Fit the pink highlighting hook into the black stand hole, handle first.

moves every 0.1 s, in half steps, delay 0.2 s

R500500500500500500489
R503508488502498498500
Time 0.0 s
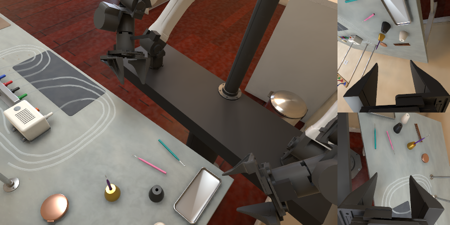C551 R483617374501571430430451448075 L543616291418557492537541417075

R509522469506496499493
R513534441508492499500
R517542415512490499494
R520546401512488499500
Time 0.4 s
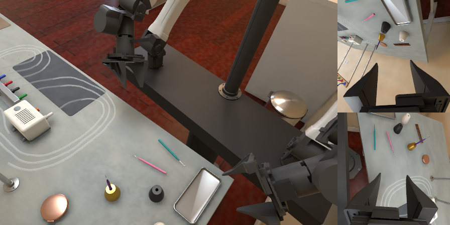C551 R484619369503573431431452446059 L543616291418557492537541417075

R525552398514484497495
R527552398516482499500
R530558398518480497495
R534566408520478496500
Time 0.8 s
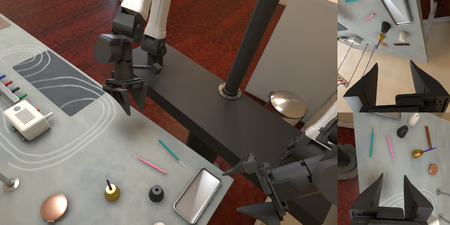C551 R489631348512580441436460434048 L543616291418557492537541417075

R536580423527474494494
R533580441529474494500
R525572464527478494500
R519552486520484496500
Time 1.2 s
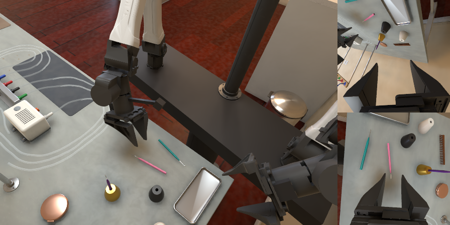C551 R494642332521585452445470422037 L543616291418557492537541417075

R514536499516488497500
R508522501510492497500
hold
R506504500
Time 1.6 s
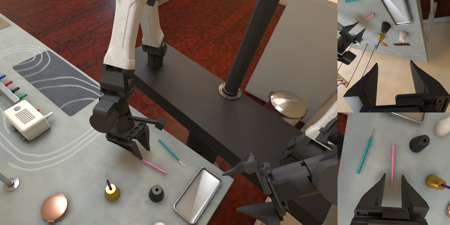C551 R497651329527590465453481414037 L543616291418557492537541417075

hold
R504502500500498500496
R508510499498496500500
R516526495496494498496
R520538496492492497500
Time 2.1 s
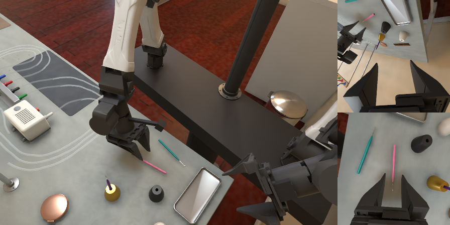C551 R497652329527590466453481414034 L543616291418557492537541417075

R520546498492492497496
R514540499494494498500
R510532501
R508526503500498498500
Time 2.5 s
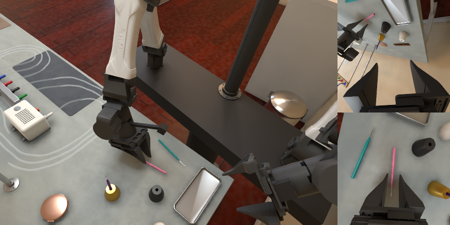C551 R499658327529588461456476413026 L543616291418557492537541417075

R506522504
R505522506502498498474
hold
hold
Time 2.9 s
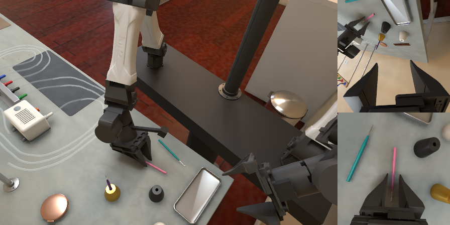C551 R500660326529587460456475414026 L543616291418557492537541417075

hold
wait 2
R502490498500500500500
R503462492496498502500
R501440490493488513500
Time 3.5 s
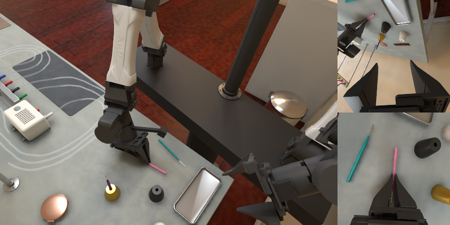C551 R500660326530587460456476414006 L543616291418557492537541417075

R499426484488478529500
R498416476483466541500
R500414474482460549500
R502420472484456553500
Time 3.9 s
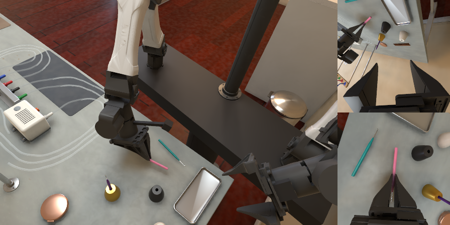C551 R500649325522589460472467410006 L543616291418557492537541417075

R506430470484456553500
R509436469484456551500
R511442465486458551500
R511454459486456553500
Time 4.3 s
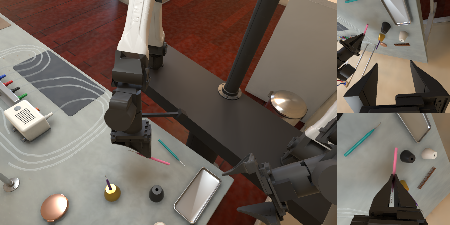C551 R501638321505590457508456410006 L543616291418557492537541417075

R514466455486456551500
R514478453486456551500
R516482451488456553500
R516488453488456553500
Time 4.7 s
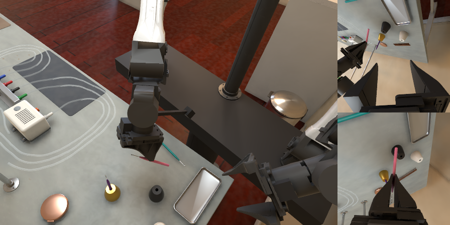C551 R503630314488585448548459423006 L543616291418557492537541417075

R516492455488456551500
R515502461488456551500
R515508463488456551500
R515514467490460545500
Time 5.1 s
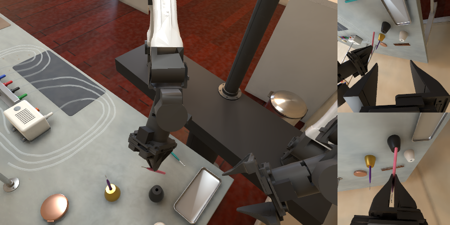C551 R505628306477574437580477445006 L543616291418557492537541417075

R512518473493464542500
R510520481495472534500
R507520491498480526500
R504518494499486518500
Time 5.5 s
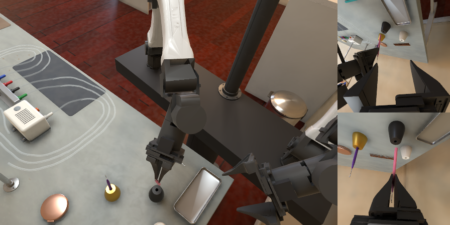C551 R508629299475560424596503471006 L543616291418557492537541417075

R502516498499490512500
R502514500
hold
hold
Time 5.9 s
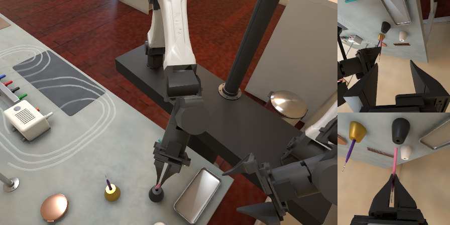C551 R508630298476557421597510477006 L543616291418557492537541417075

R504516498
R504520496502498500500
R502526498504498500500
R504528500506498500500
R504528500506498500500
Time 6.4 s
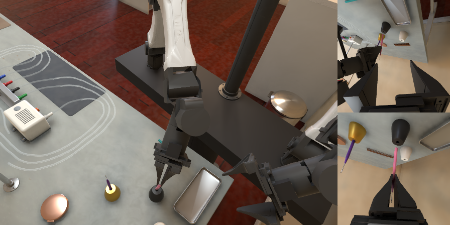C551 R508631298476557422597510478006 L543616291418557492537541417075

R500528500
R504524500504498500500
R504526502506498500500
hold
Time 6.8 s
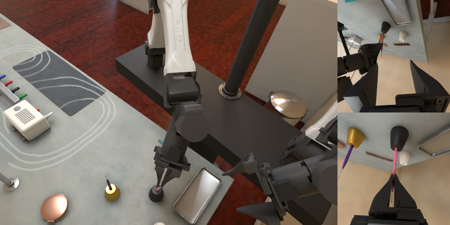C551 R508635298476559423597511478006 L543616291418557492537541417075

hold
R502512504496498500500
R499504508488498497500
R497506514480498496500
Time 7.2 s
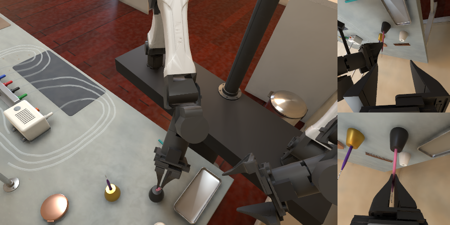C551 R509635298476559423597511478006 L543616291418557492537541417075

R501510518476496494500
R496516520474496494500
R500524522476496494500
R498538524482496497500
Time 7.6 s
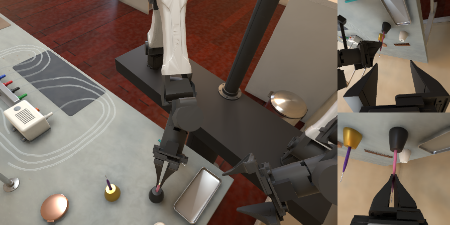C551 R508635299478545413597504478006 L543616291418557492537541417075

R498550524492496497500
R499552518498496498500
R497546516
R497538514
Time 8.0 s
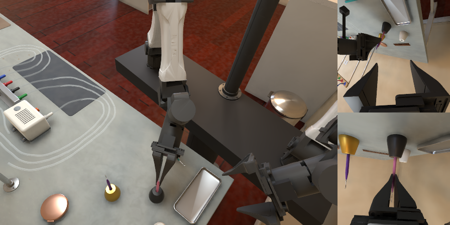C551 R508639302480535408598500478006 L543616291418557492537541417075

R499532514
R499530514
hold
hold
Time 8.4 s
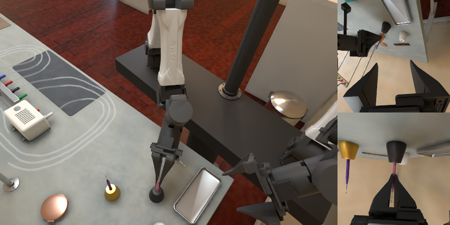C551 R508641302481533408598499479006 L543616291418557492537541417075

R497530512508500503521
hold
hold
hold
R503506518504500500518
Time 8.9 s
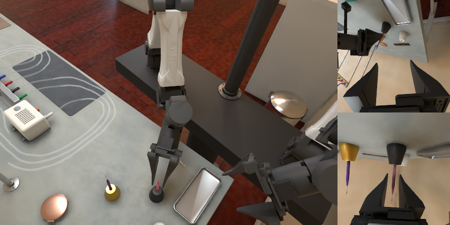C551 R508643303481534408598499479027 L543616291418557492537541417075

R509484531502500498500
R514454545508500497531
R523426556517498493500
R521420556521498492500
